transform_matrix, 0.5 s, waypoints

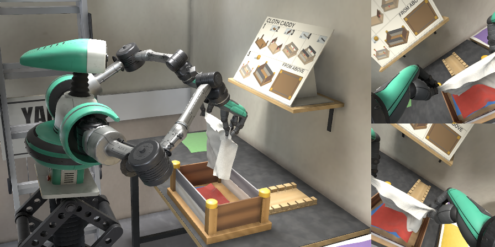R 480 -300 1147, 0 12 -99, 100 0 0, 0, tips 16 40 125, 25 49 125, 6 49 125, -10 43 56, -22 42 51. L 482 -110 1157, 1 -8 -100, -100 0 -1, 0, tips 13 -40 125, 24 -49 125, 7 -51 127, -10 -43 56, -22 -42 51. Base. Camera -191 -1497 1660, 37 87 -34, 92 -39 2
right matrix: 0.000 1.000 -0.004 0.480 0.992 0.000 0.124 -0.300 0.124 -0.004 -0.992 1.147; gripper: 0.000; thumb: 0.016 0.040 0.125; index: 0.025 0.049 0.125; middle: 0.006 0.049 0.125; ring: -0.010 0.043 0.056; little: -0.022 0.042 0.051
left matrix: 0.004 -1.000 0.005 0.482 -0.997 -0.004 -0.077 -0.110 0.077 -0.005 -0.997 1.157; gripper: 0.000; thumb: 0.013 -0.040 0.125; index: 0.024 -0.049 0.125; middle: 0.007 -0.051 0.127; ring: -0.010 -0.043 0.056; little: -0.022 -0.042 0.051
base: 0.000 0.000 0.000

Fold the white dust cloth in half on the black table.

right matrix: 0.006 1.000 -0.005 0.500 0.992 -0.006 0.126 -0.236 0.126 -0.005 -0.992 1.149; thumb: 0.021 0.081 0.101; index: 0.016 0.028 0.115; middle: 0.004 0.029 0.112; ring: -0.011 0.042 0.056; little: -0.021 0.041 0.051
left matrix: 0.003 -1.000 0.004 0.503 -0.997 -0.004 -0.075 -0.049 0.075 -0.003 -0.997 1.162; thumb: 0.020 -0.083 0.100; index: 0.017 -0.029 0.115; middle: 0.003 -0.029 0.112; ring: -0.011 -0.043 0.056; little: -0.021 -0.042 0.051
